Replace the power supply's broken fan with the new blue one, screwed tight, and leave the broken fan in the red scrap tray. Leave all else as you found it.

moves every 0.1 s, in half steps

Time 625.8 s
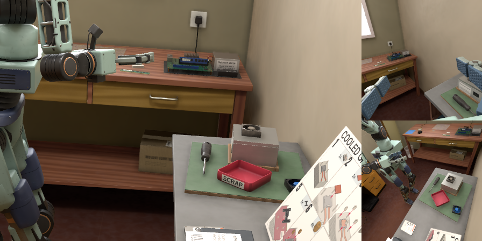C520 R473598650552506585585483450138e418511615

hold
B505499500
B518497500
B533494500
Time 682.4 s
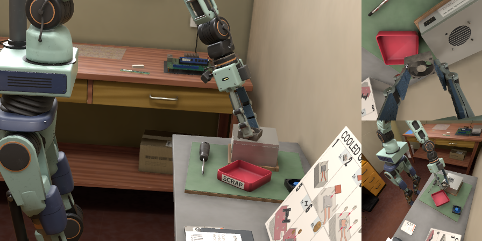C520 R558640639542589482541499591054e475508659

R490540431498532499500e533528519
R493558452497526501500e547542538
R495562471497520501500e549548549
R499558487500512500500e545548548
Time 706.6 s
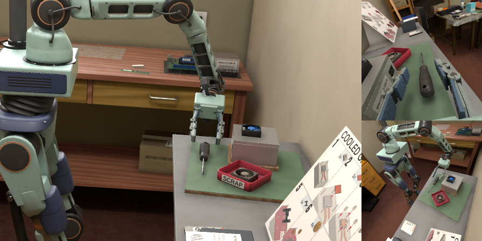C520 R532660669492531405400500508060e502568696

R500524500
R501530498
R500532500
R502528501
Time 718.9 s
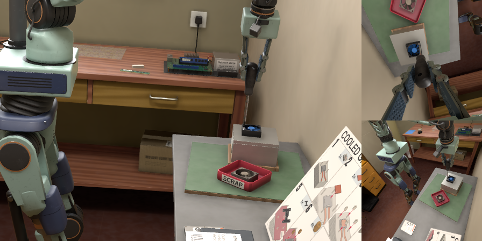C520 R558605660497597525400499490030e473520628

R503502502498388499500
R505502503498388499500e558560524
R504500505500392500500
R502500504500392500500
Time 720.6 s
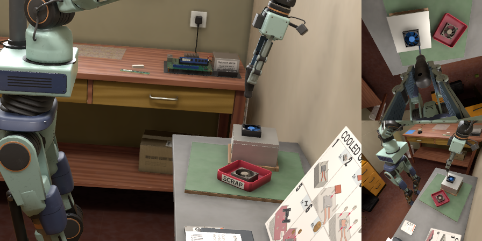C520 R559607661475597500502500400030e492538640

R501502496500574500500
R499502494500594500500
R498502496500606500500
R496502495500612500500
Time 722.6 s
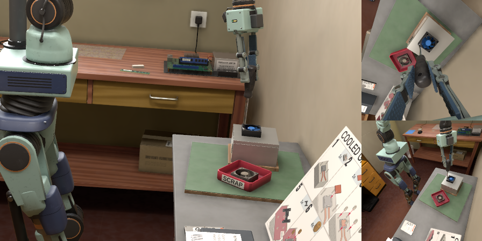C520 R557608662515597481576501565029e468502667

R504502501501610498500
R504502501499612497500
R504502501498614499500
R506502499498614499500e552552512
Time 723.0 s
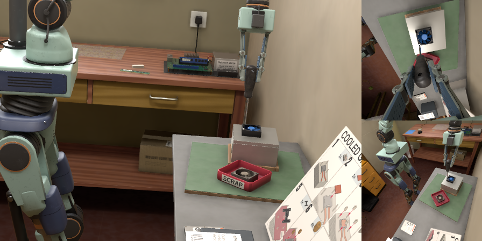C520 R558608662495597476599501487029e478510674

R504502498498610499500
R503502495499610497500
R503502495498608499500
R503502495498600499500
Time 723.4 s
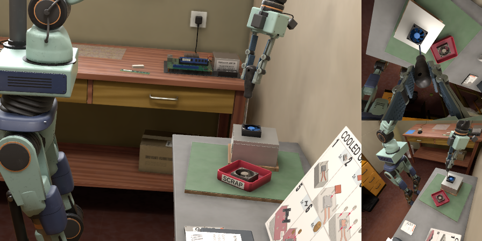C520 R559608662479597487557501418029e488522674

R502502497498586499500
R499502497498560499500
R501502498500536500500
R501502498500518500500
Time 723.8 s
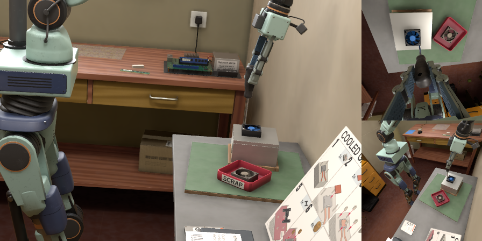C520 R559608661475597498513501401029e491525672

hold
hold
R500500500
R500498500500496500500
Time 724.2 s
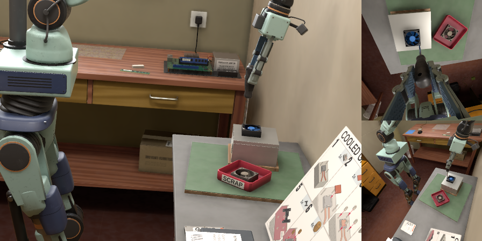C520 R559608661475597498510501401029e491526672

R500494500500490500500
R499490502500478500500
R501490503500454500500
R499494504500432500500
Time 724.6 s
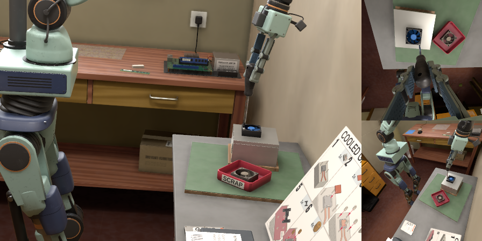C520 R559606661476597492535501406029e490524673

R498496503498412499500
R495496504500398500500e466454509
R495498504500392500500
R496498502500390500500
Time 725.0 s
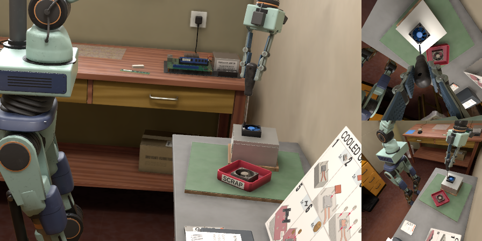C520 R558606662488597478590501456029e483515675

R494498501500390500500
R493498500502390501500
R494500498502392501500
R497500498500388500500e451460458
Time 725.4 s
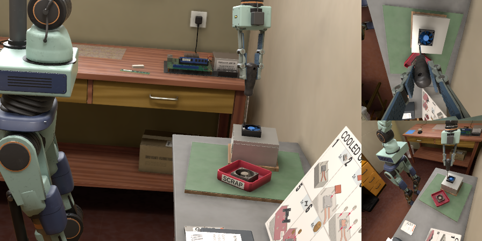C520 R557606662509597477593500537029e472504672

R495498497500390500500
R495498497501392503500
R496500495501390503500
R499500494500390500500
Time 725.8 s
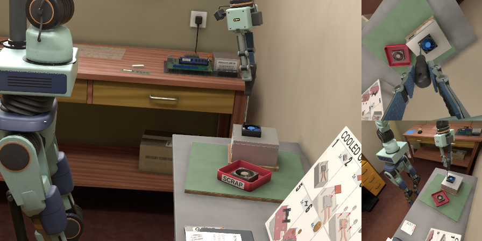C520 R556606662522597491537501593029e463499661

R499500494500392500500
R499500494500390500500
R502502494502390501500e502526416
R504500493500388500500
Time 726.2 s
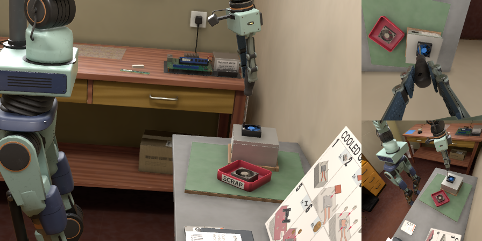C520 R556606661523597508467500595029e461501646

R504500493500388500500
R504500498500388500500
R506500499500390500500
R506502499500388500500e547572454
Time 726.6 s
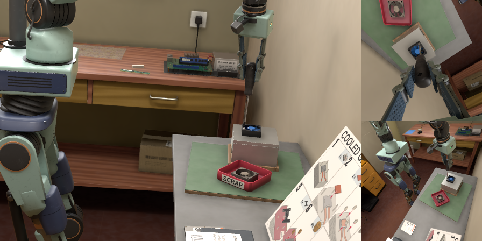C520 R557605660507597524404500529029e468512632

R506502499500392500500
R506502499501390498500
R505502503501392498500
R504502505500390500500
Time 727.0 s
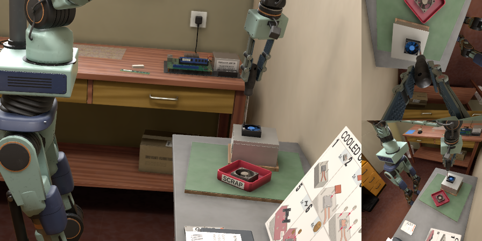C520 R558606660488597522413500450029e479527629

R504500505498390499500
R504500505498390499500
R501500506498394499500
R501502506500402500500
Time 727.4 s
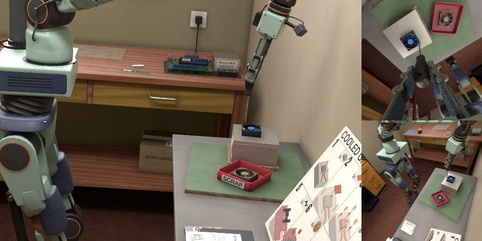C520 R559606661476597506475500403029e489536638

R501504506500422500500e516514520
R501506503500444500500
R500506500500470500500
R500506500501488498500
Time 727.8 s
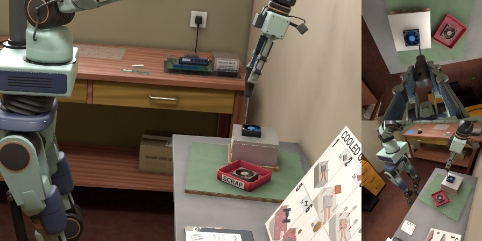C520 R559607661475597497511500401029e492538641

R500506500
R500504500
hold
hold
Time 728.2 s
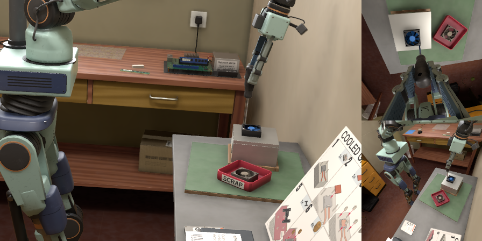C520 R559607661475597498511500401029e491537641

R500502500500512500500
R501502498500528500500
R499502497500552500500
R501502496500574500500
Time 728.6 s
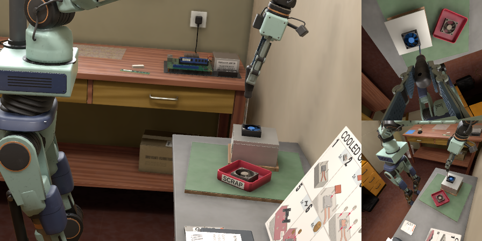C520 R559607661476597505483500402029e491537640

R499502494500594500500
R498502496500604500500
R498502496500612500500e456466454
R497502498500612500500
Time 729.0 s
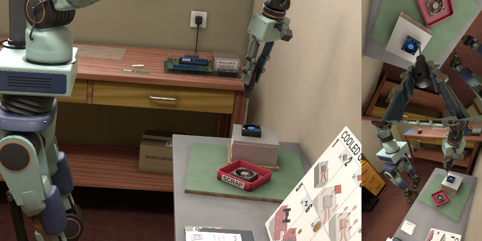C520 R558607660486597521418501442029e484532631

R497502498500612500500
R496502499499612502500
R497502501499614502500
R497502501499612502500
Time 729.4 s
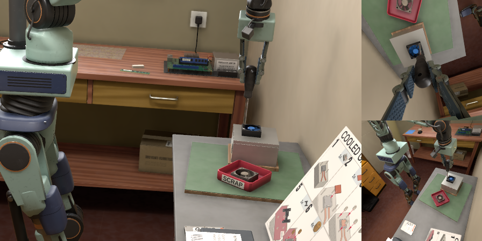C520 R557608660507597525403501523029e471518628

R497502501501610503500
R496502502501612503500e465440554
R497502505499614504500
R497502505499612504500
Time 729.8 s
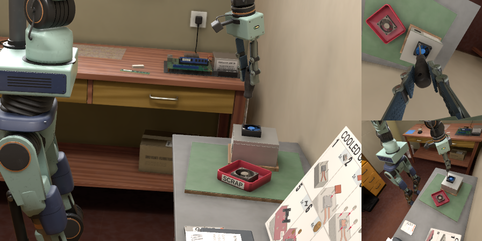C520 R556608660522597512452500588029e462504640

R498502506501610503500
R498502506501612503500
R500502507501612503500
R501502506502614501500e522502565
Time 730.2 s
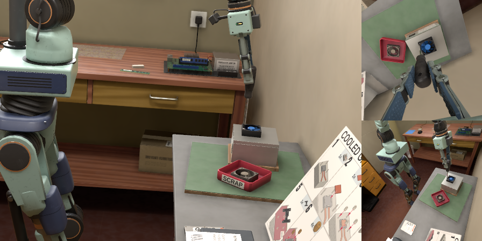C520 R556608662523597491532501595029e463499658

R501502506502610501500
R502502504503612499500
R505502503503612499500
R505502503500612500500
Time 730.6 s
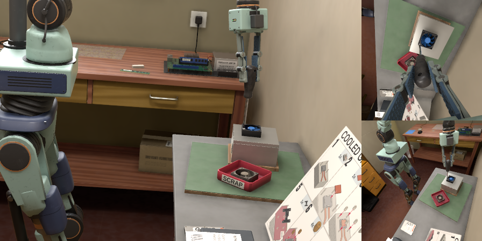C520 R557608662508597477592501539029e470503670

R506502502500614500500
R504502501501612498500e549546520
R504502498499610497500
R504502498498612499500
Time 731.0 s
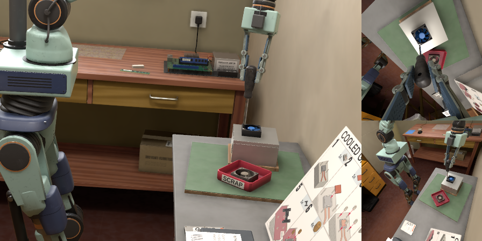C520 R558608662488597478591502458029e481513675

R504502498498610499500
R504502498498610499500
R502502497498598499500
R502502497498586499500
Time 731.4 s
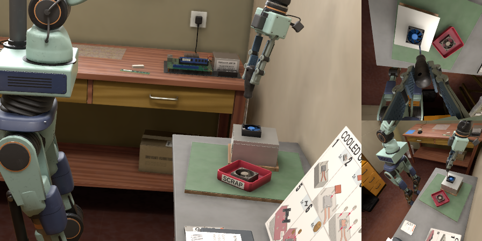C520 R559608662476597492535501406029e489523674

R502502497500562500500
R501502498500538500500
R500502500500518500500
R500502500
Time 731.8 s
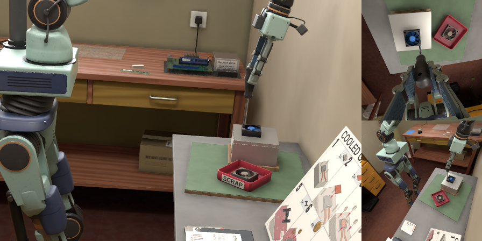C520 R559608661475597498510501401029e491526673

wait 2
R500500500
R500498500500498500500
R500494500500490500500
R499490502500478500500
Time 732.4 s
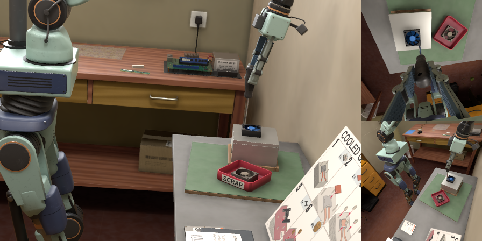C520 R559607661475597498514501401029e491526673

R499490502500456500500e491486503
R499494504500432500500e484478506
R498496503500412500500
R497496505500398500500
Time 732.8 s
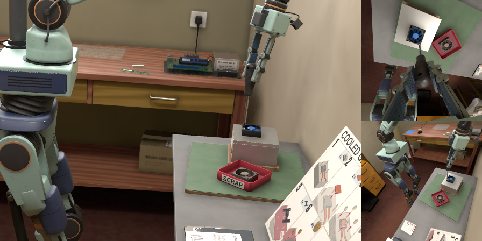C520 R559606662479597487557501418029e488521674

R496498502500392500500
R494500501500390500500
R494498501502392501500
R494498501502392501500
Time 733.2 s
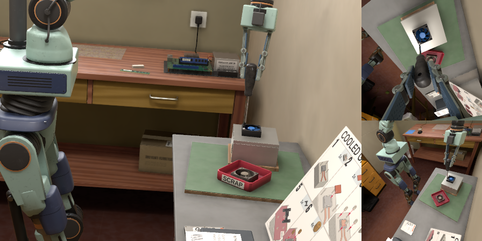C520 R558606662495597476599501486029e478510675

R496498499502392501500e448454466
R494500498500392500500
R495500497500392500500
R495500497502390501500
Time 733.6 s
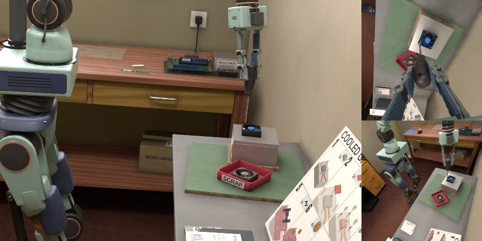C520 R557606662515597480578501563029e467501668

R496498495502390501500
R497500493502390501500
R500500493500390500500
R502500494500390500500e493514424
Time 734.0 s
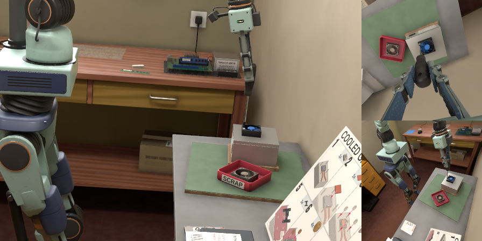C520 R556606661524597498508500600029e461498656

R503500495500388500500
R503500495500390500500
R502500497500390500500
R503500495500388500500
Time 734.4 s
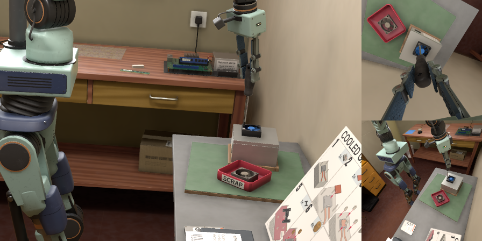C520 R557606660518597516432500573029e463505639

R505502496500388500500
R506502499500390500500e548570452
R506502502500392500500
R506502499501388498500
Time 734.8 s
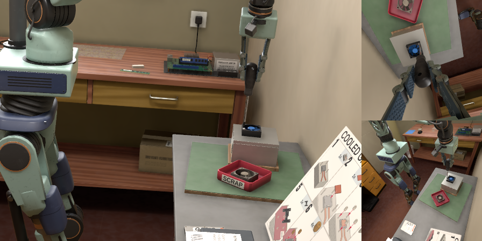C520 R558606660499597525400499499029e473520629

R506502502501390498500
R505500503498390499500
R504500505498392499500
R501500506500392500500
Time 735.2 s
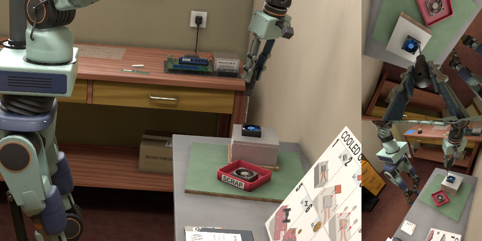C520 R559606660482597517432500426029e485532634

R501502506500394500500
R501502506500402500500
R501504506501420498500
R501506503501446498500e506506506
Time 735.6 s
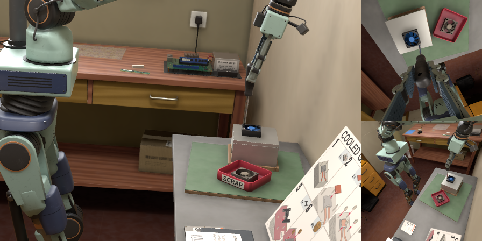C520 R559606661475597503491501400029e491536641

R499506502500468500500
R500506500500488500500
R500506500
hold
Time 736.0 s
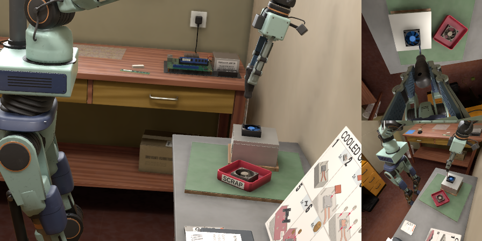C520 R559607661475597498511501401029e492537641

hold
hold
R502502501500508500500
R500502500500518500500
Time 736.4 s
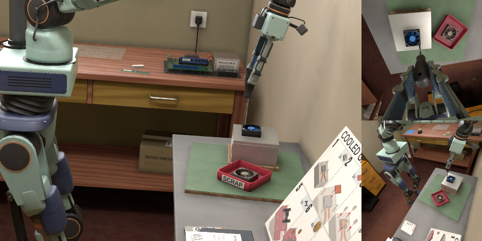C520 R559607661475597499509501400029e492537641

R500502500500536500500
R499502497500552500500
R501502496500566500500
R501502496500574500500
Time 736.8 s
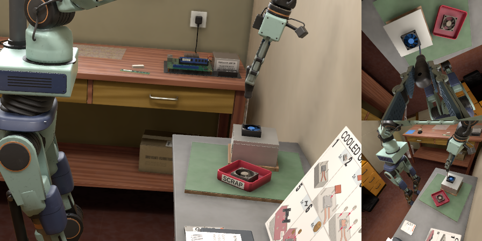C520 R559607661476597507473501404029e490536638

R499502497500576500500
R498502499500576500500e470478466
R498502499500578500500
R498502499500576500500
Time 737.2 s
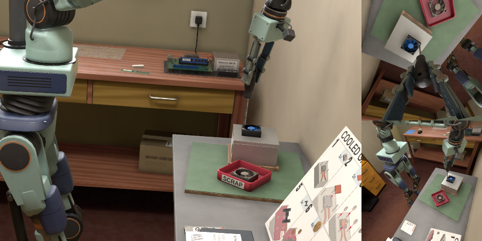C520 R559608660484597519425501434029e484531632

R498502499500576500500
R498502499500576500500
R498502499500576500500
R498502499499576502500
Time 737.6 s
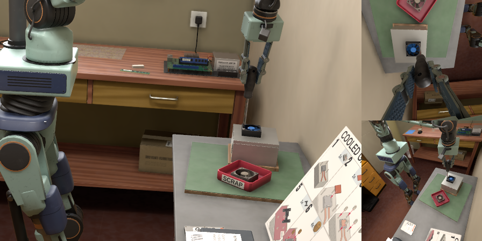C520 R558608660497597525401501486029e475522629

R498502499499576502500e463458505
R497502501499576502500
R496502499499578502500
R496502502499578502500
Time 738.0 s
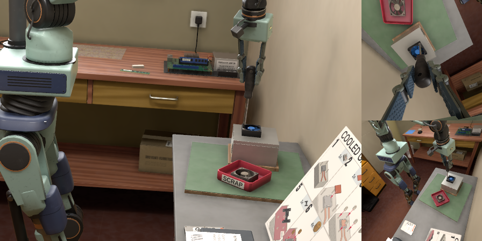C520 R557608660511597523409501543029e467512631

R496502502499576502500
R498502503499576502500
R498502503499576504500
R498502503499578504500
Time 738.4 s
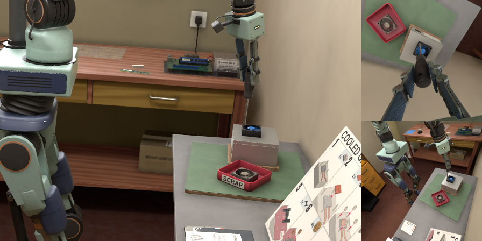C520 R557608660522597513447501585029e462503642

R498502503501578503500
R498502503501576503500
R499502504501578503500
R499502504502578501500e510496547
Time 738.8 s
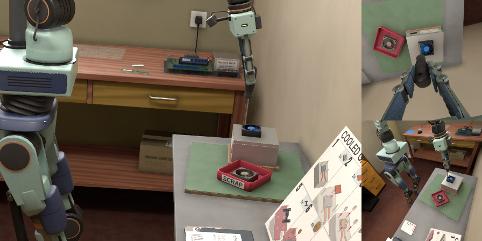C520 R556608661525597499502501600029e462499655

R499502504502578501500
R499502504502578501500
R501502506502582501500
R502502504502580501500
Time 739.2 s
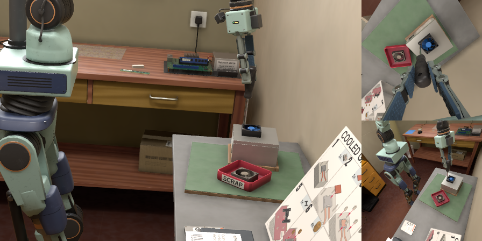C520 R556608662520597485556501583029e465499665

R503502502502572501500
R502502501503562499500
R501502503501546498500
R501502503501530498500
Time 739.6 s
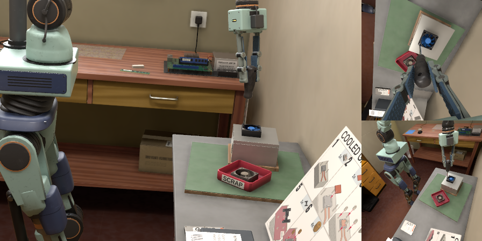C520 R557608662512597479584501555029e470502670

R502502501503518499500
hold
hold
hold
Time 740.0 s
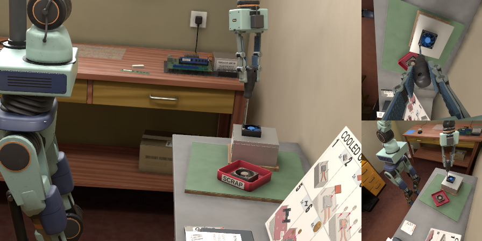C520 R557608662511597478588501547029e470503671

R501502503500510500500
R502502501500520500500
R502502501502534501500
R503502499503548499500e521518504
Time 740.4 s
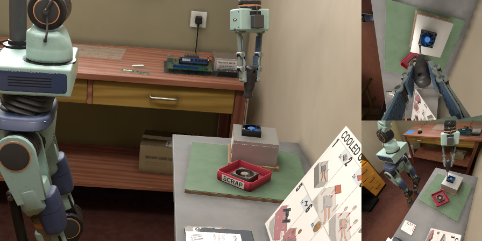C520 R557608662508597477593501536029e472504672

R502502501500558500500
R503502502500566500500
R503502499500572500500
R503502499500570500500
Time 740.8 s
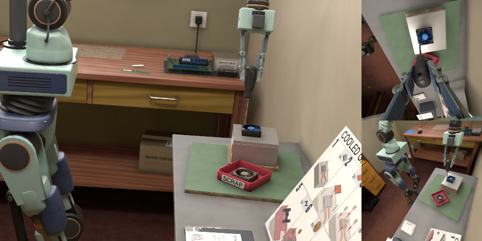C520 R558608662497597475600502494029e478510675

R503502499500566500500
R500502500498556499500
R500502500498542499500
R501502498500528500500
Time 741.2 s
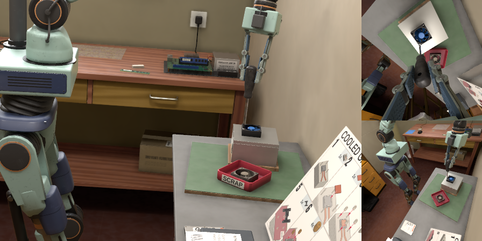C520 R558608663488597478591501459029e482515677

R501502498500518500500
hold
hold
hold
